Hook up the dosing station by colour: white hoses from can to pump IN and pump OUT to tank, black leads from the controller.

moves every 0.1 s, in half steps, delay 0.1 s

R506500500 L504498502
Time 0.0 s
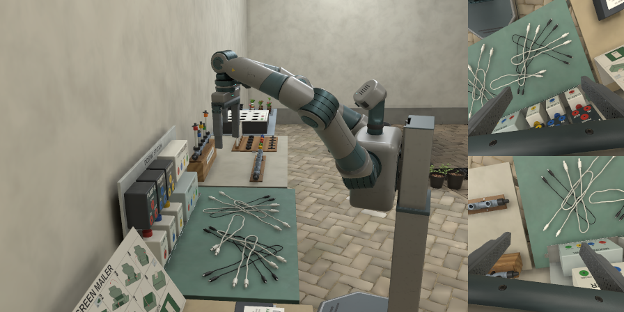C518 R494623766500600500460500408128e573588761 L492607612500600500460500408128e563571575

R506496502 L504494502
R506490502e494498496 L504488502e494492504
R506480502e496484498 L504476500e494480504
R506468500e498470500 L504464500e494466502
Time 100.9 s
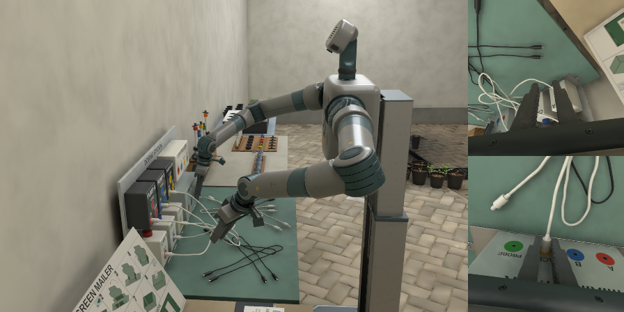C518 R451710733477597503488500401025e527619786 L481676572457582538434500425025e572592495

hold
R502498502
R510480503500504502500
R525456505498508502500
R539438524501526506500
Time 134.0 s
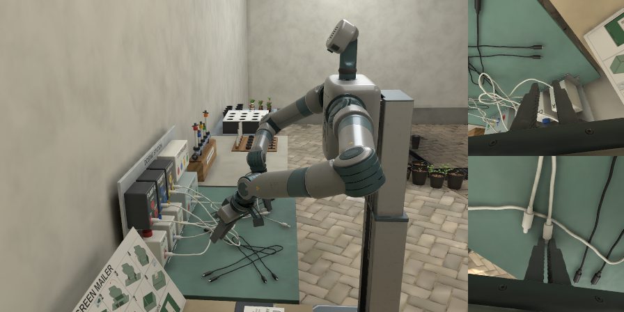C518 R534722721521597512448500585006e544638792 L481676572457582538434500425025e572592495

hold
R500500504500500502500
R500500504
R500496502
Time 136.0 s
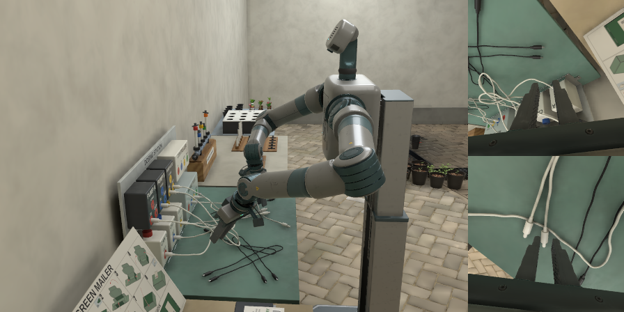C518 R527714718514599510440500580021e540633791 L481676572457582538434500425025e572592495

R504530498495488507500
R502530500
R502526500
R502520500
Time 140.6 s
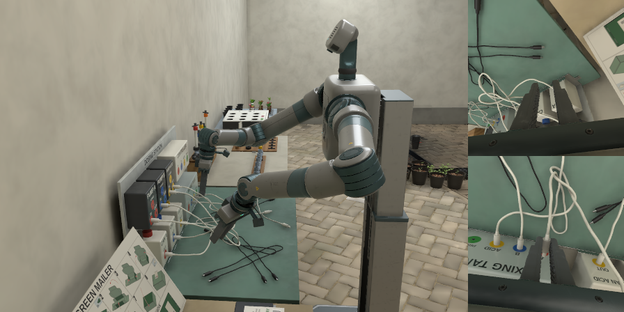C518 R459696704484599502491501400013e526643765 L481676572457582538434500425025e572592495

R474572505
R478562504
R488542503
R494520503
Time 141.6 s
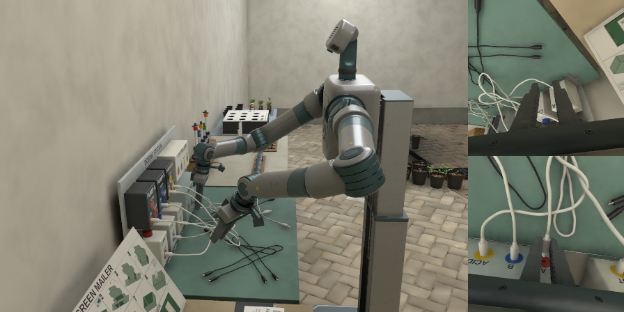C518 R454710704484599502488500401013e527648760 L481676572457582538434500425025e572592495

R480496500
R482496502
R484496504
R485498506500500502500
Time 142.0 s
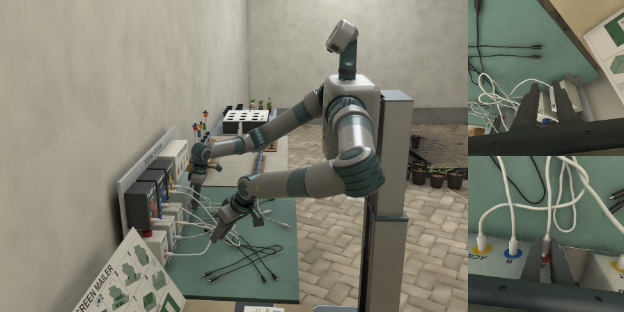C518 R451710704484599502488500401013e526648759 L481676572457582538434500425025e572592495

R472500505499498506500
R460500506501500508500
R454500507501500510500
R451500507
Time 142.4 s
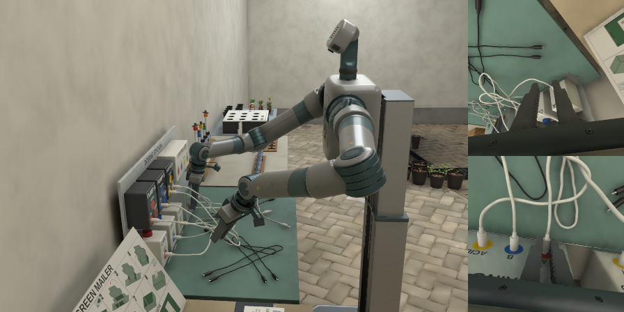C518 R449710705484599502488500401013e525647757 L482676572457581538434500425025e572592495

R456500507
R460500506
R476500505499500508500
R492500503499500506500
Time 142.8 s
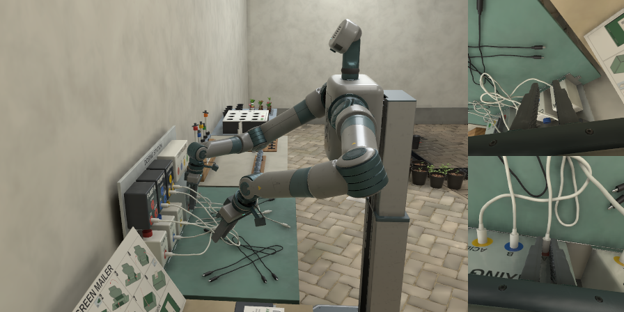C518 R447710705485599503488501401014e523646755 L482676572456581538434500425025e572593495

R500500502
R504500500
R504500500498500504500
hold
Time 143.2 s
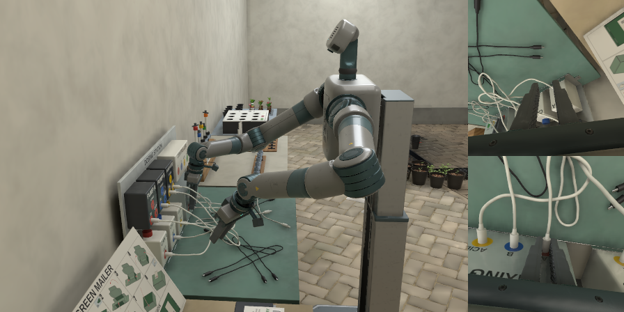C518 R447710705485599503488501401013e524646757 L481676572457582538434500425025e572593495

hold
hold
hold
hold
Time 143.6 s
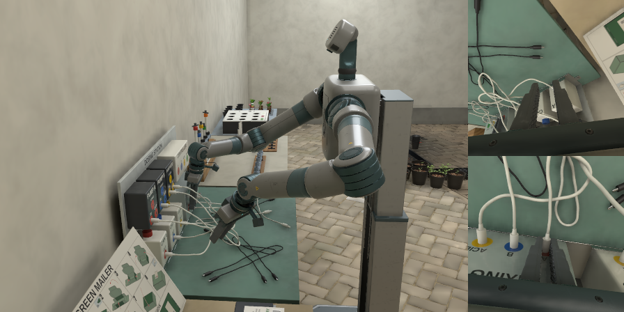C518 R447710705484599502488500401013e524647757 L481676572457582538434500425025e572592495

R504500500500500502512
hold
hold
hold
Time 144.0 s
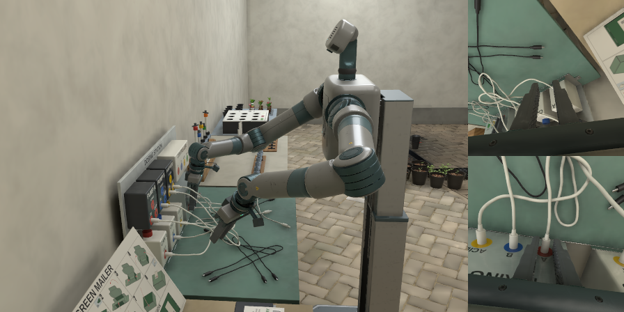C518 R448710704483599503488501401025e525647757 L481676572457582538434500425025e572592495

R508480501 L508502519500506500500
R520450500e496482517 L519508548498518498500
R530416501e495472529 L531516581496532496500
R539390506500498502500e494464537 L542520608493542495500
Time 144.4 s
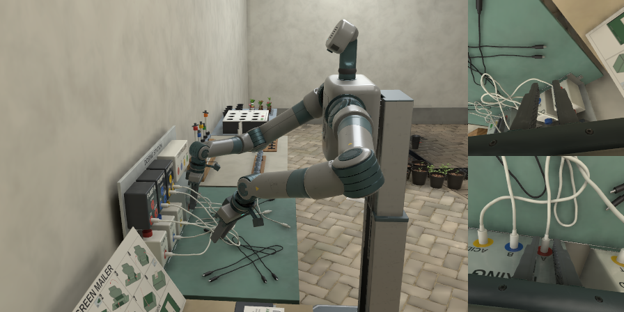C518 R449707704483599502488500401025e525646758 L482677575458582540431500427025e571593495

R547384523501490506500 L547524624493548495500
R557394548500478514500 L550524631491550495500
R562414572500468522500 L551526633491552495500
R566432587499460526500 L553526633491552495500
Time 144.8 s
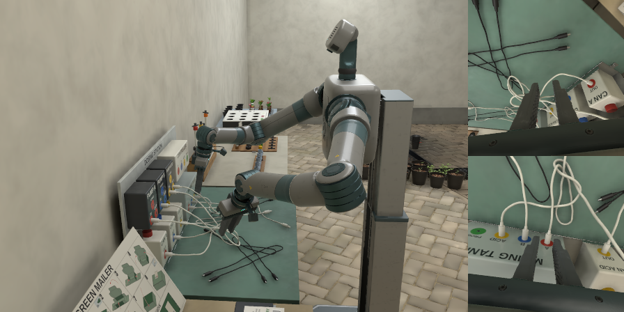C518 R456689707479598502493500400025e526641768 L489681593472584546415500447025e561605499

R566446591497458528500 L552526631492552497500
R566454593497458526500 L552526629492552497500
R568460593495462525500 L552526627490552499500
R571466595494464523500 L550526627490552499500e394572596
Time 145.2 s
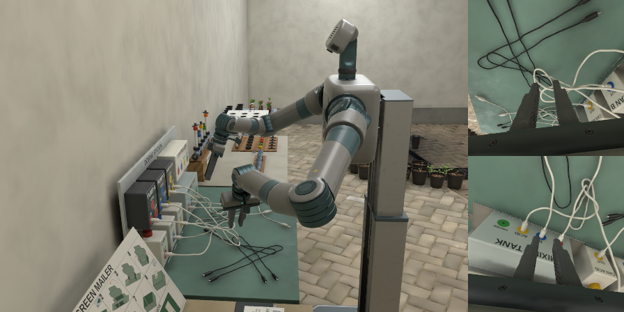C518 R466679721464593494516500401025e542637790 L497686615488587547403500475025e546619509

R575474601494468521500 L550526627490552499500
R578480604494470519500 L548526626490552501500
R582486608494474517500 L550526625490552501500
R584492610494478515500 L550526625490552501500
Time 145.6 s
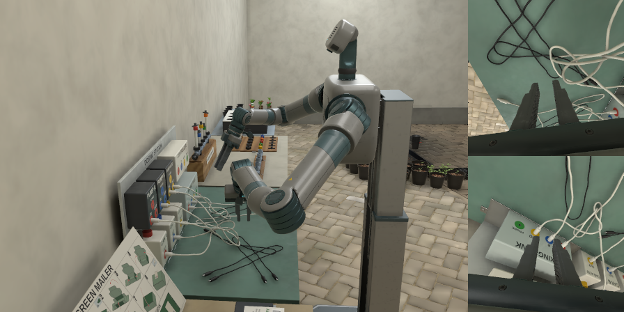C518 R478675738455587483535500406025e567629810 L505691637502590544400500505025e529631526

R586498609493482511500 L549526623490550503500
R584504612495486509500 L547526622490550503500
R580508604497490506500 L545526622490550505500
R570508593497492506500 L545526622492552505500
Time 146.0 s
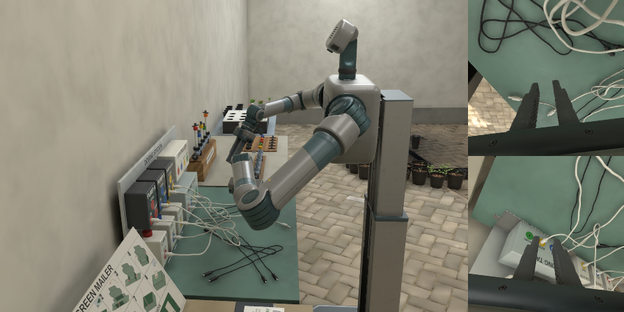C518 R492675757451583475546500411025e594611823 L513695658513592536406500534025e514640549

R552506569 L545526622492552505500
R530502539 L545526620492552505500
R514498515 L545526620493552507500
L543526620495552509500
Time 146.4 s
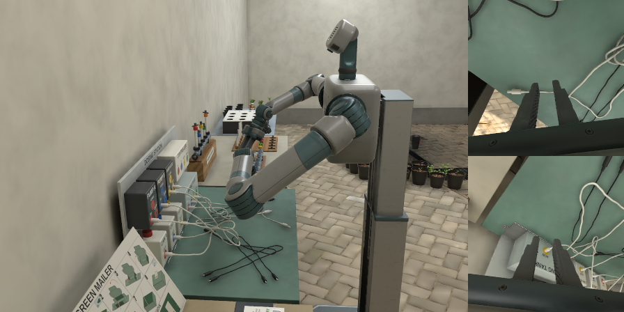C518 R501676770449582472549500413025e607595827 L521700679521594526421501561025e504644576

L543526620495550509500
L543526622495550509500
L540528610497546508500
L534536589497538508500
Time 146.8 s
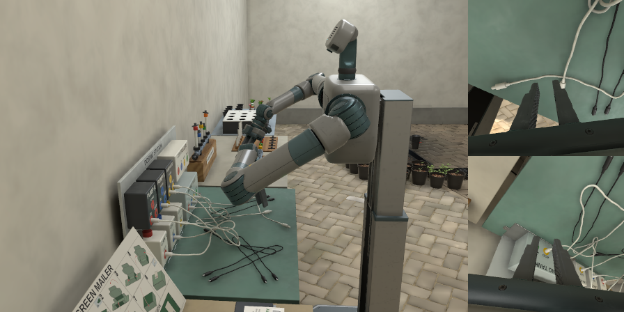C518 R502676771450582472549500413025e608594827 L528705699523596515443501582025e501644604

L523532560499526506500
L511520531
L505508512
hold
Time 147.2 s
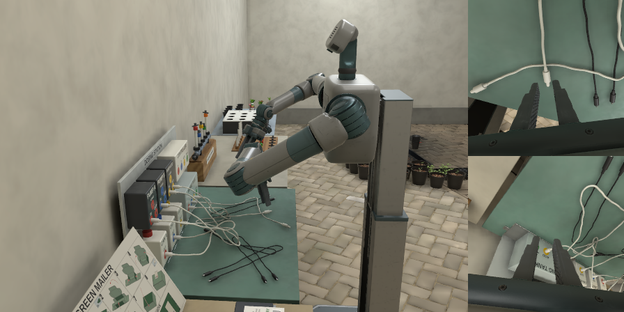C518 R502676771450582472549500413025e608594827 L532710712522597509458501591025e504644621

hold
L502498498
hold
hold
